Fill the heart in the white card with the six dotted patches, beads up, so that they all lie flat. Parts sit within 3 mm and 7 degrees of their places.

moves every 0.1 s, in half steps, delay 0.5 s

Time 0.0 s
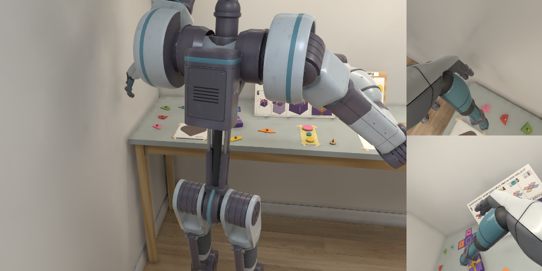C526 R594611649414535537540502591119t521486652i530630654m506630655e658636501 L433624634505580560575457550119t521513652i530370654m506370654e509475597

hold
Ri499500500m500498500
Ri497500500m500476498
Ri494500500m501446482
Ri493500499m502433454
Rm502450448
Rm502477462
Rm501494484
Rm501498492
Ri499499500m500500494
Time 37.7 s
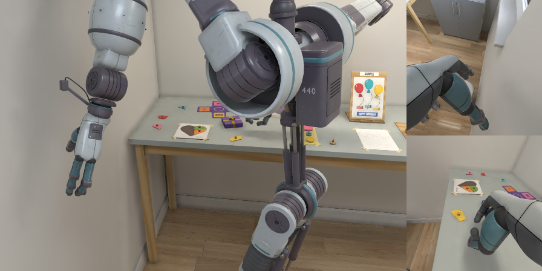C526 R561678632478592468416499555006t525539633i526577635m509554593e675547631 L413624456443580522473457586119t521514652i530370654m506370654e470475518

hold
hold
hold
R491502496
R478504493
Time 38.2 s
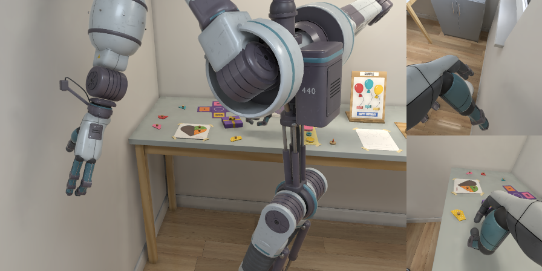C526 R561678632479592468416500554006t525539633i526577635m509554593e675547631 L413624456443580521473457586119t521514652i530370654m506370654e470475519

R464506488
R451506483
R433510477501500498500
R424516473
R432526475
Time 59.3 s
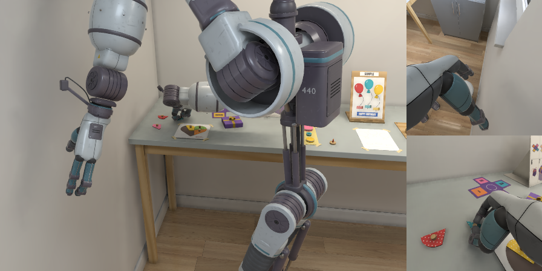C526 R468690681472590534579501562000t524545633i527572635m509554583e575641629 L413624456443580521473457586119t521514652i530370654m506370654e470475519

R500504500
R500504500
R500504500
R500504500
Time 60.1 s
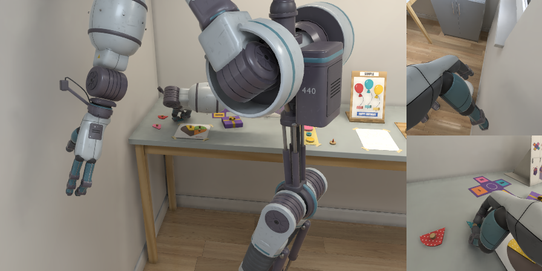C526 R468692681472590534578501562000t524545633i527572635m509554583e574641629 L413624456443580521473457586119t521514652i530370654m506370654e470475519

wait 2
R500498500t500501500i500498499m500500501
R500498500500502500500i500499500m500500501
Rt500499500i500501500m500500499
R500500500m500500499
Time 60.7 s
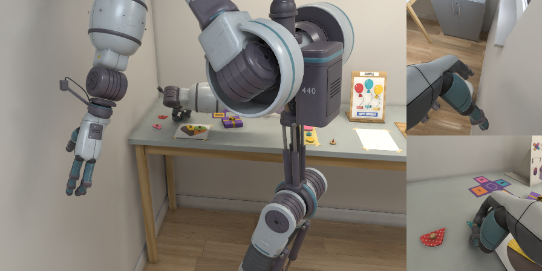C526 R468691681472590534578501562000t524545633i527572635m509554583e574641629 L413624456443580521473457586119t521514652i530370654m506370654e470475519

Rt500499500i500501500
Rt500499500i500501500
Rt500496500i499504500
hold
Rm500500503
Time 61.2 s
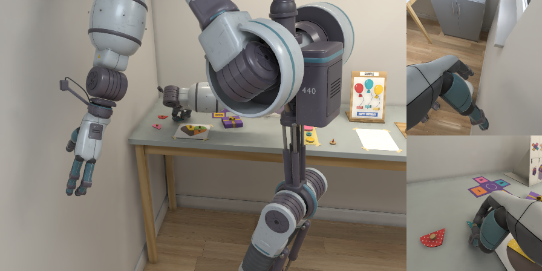C526 R468691681473590534579501561000t524544633i527573636m509554583e574641628 L413624456443580521473457586119t521514652i530370654m506370654e470475519

Rm500500507
Rt500499500m500500508
Rm500500507
R500498500
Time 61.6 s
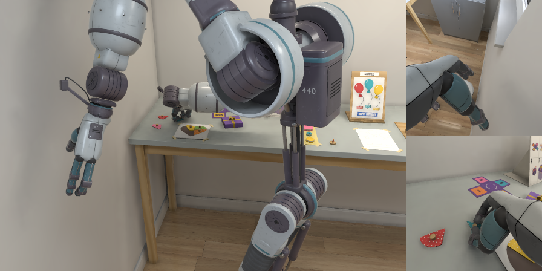C526 R468691681473590535579501561001t524543633i527574636m509554582e574641628 L413624456443580521473457586119t521514652i530370654m506370654e470475519

R500494500
R500488500m500500501
R500482500
R500478500500496500500
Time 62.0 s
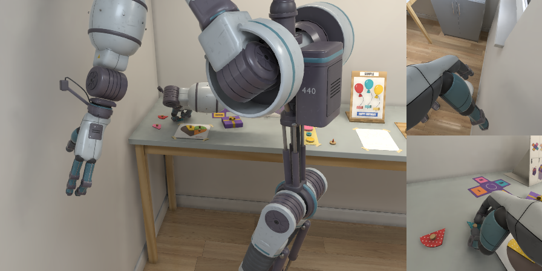C526 R468691681473590535579501561006t524540633i526577636m509554588e574641628 L413624456443580521473457586119t521514652i530370654m506370654e470475519

R500476500500490500500
R502476500500482500500
R502468500500476500500
R501462496500470500500
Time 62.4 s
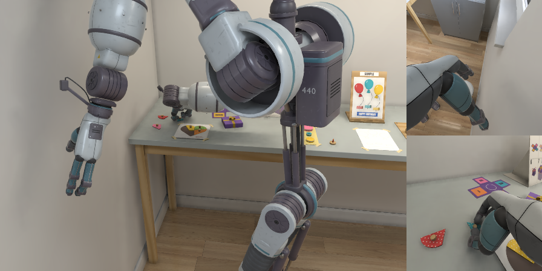C526 R468690681473590535579501561006t524539633i526577636m509554592e574641629 L413624456443580521473457586119t521514652i530370654m506370654e470475519

R498456490500466500500e544472529
R494456483500464498500e544470529
R491456478498464499500e541472525
R491462471498462500500e540476521
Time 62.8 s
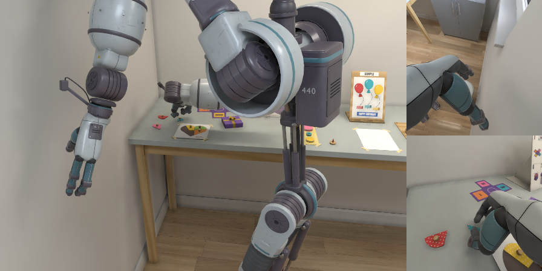C526 R468685681470590533574500567006t524539633i526577636m509554592e577639631 L413624456443580522473457586119t521514652i530370654m506370654e470475519

R490472465500462500500e539480517
R486486460500462500500e534486513
R484504459498462500500e530490507
R487518462498464500500e532492505
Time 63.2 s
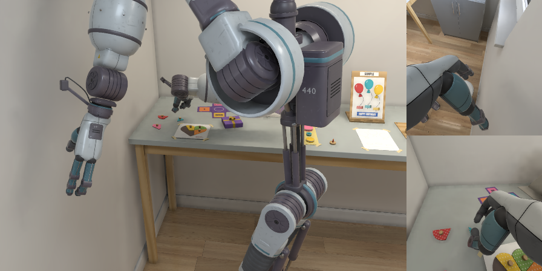C526 R467676679464590525557500582006t524539633i526577636m509554592e586634636 L413624456443580522473457586119t521514652i530370654m506370654e470475518

R489526470498468500500e530494503
R493532477500472500500e527496502
R494528483500476500500
R495522487498480500500
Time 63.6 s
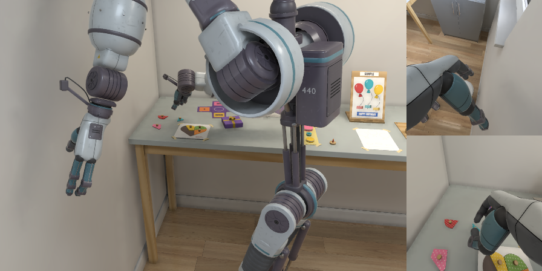C526 R465670671459590515532499595006t524539633i526577636m509554592e594630640 L413624456443580522473457586119t521514652i530370654m506370654e470475518

R498516490498486500500
R499510496500492502500
R498504499
hold
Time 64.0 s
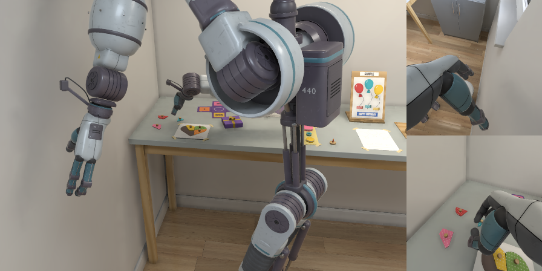C526 R462675664458590504509499600006t524539633i526577636m509554592e599629641 L413624456443580521473457586119t521514652i530370654m506370654e470475519

R500500500
hold
hold
R490502500
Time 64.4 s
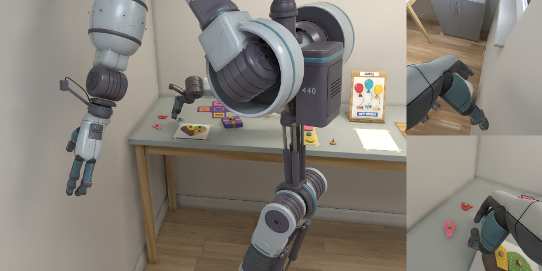C526 R461678661457590500498499600006t524539633i526577636m509554592e602628641 L413624456443580521473457586119t521514652i530370654m506370654e470475519

R477502499
R465504498
R453506501
R436510499498500500500
R426516499e428510490
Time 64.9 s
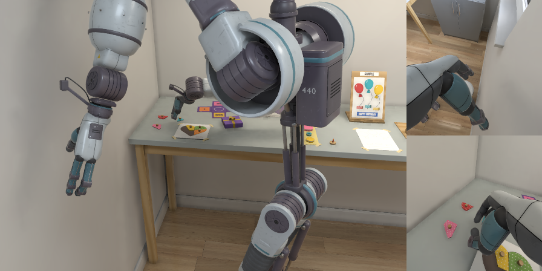C526 R461678661457590500497499600006t524539633i526577636m509554592e602629641 L413624456443580521473457586119t521514652i530370654m506370654e470475519

R436524499500498500500e438510488
R454532498e456512486
R477538499500500500500
R494536499
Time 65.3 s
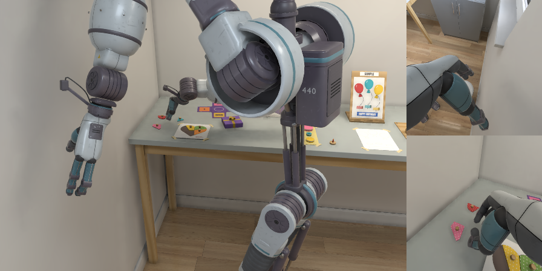C526 R453679661457590499497500600006t524539633i526577636m509554592e595631639 L413624456443580521473457586119t521514652i530370654m506370654e470475519

R502530500
R500522500
R500514500
R500510500
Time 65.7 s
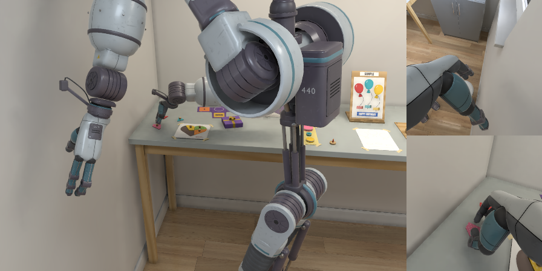C526 R440685661457590498496501600006t524539633i526577636m509554592e582633637 L413624456443580521473457586119t521514652i530370654m506370654e470475519

R500506500
hold
hold
Rt500499501
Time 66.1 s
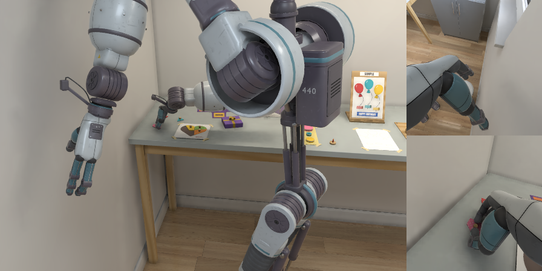C526 R440691661457590498497501600006t524539633i526577636m509554592e581636635 L413624456443580521473457586119t521514652i530370654m506370654e470475519

R500504500
R500502500t499501501i500498500
Rt500504501i501495500
hold
Rt500504500i500499500
hold
Rt499503500
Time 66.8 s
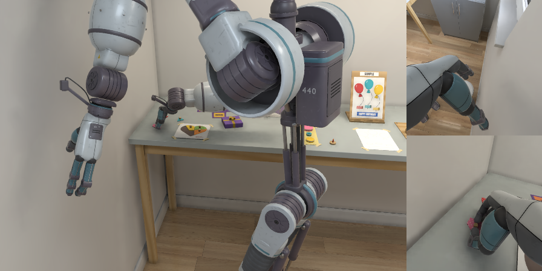C526 R440691661457590498497501600006t524540633i526577635m509554592e581636634 L413624456443580521473457586119t521514652i530370654m506370654e470475519

Rt499498500i500499499
Rt500500499i501497498m500500499
Rt500501499i501494498m500500496
Rt500503498
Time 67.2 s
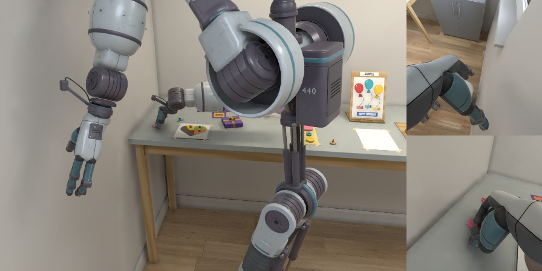C526 R440691661457590498497501600000t525544633i527574636m509554593e581636634 L413624456443580521473457586119t521514652i530370654m506370654e470475519

Rm500500496
Rt500503499i500498499m500500496
Rt500501500i500499500m500500496
Rm500500496
Rm500501497
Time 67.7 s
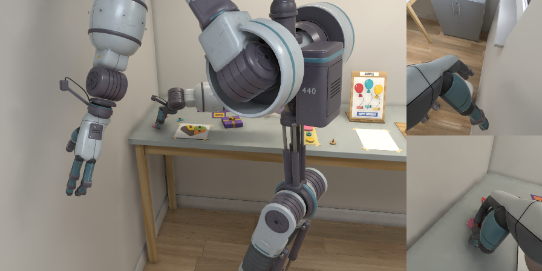C526 R440692661457590498497501600000t525544632i527573635m509554591e581636634 L413624456443580521473457586119t521514652i530370654m506370654e470475519

R500500500
R500494500
R500486500
R500476502500494500500
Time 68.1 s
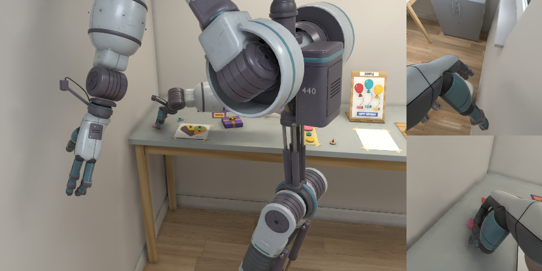C526 R440692661457590498497501600000t525544632i527572635m509554586e581636634 L413624456443580522473457586119t521514652i530370654m506370654e470475519

R500470502500486500500
R502470501500478500500e522472525
R504470501500472500500e527468528
R508470498500468500500t500503499i500498499m500500501e536464529
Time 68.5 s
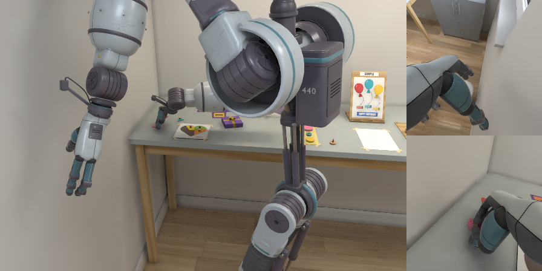C526 R440691661457590498497501600000t525544633i527572635m509555583e581636634 L413624456443580521473457586119t521514652i530370654m506370654e470475519

R512470497498464500500i500497499m500499500
R517470494498462500500m500500499
R521472493498462500500t501504499i501496499m500500497
R524476490498462500500i501496498
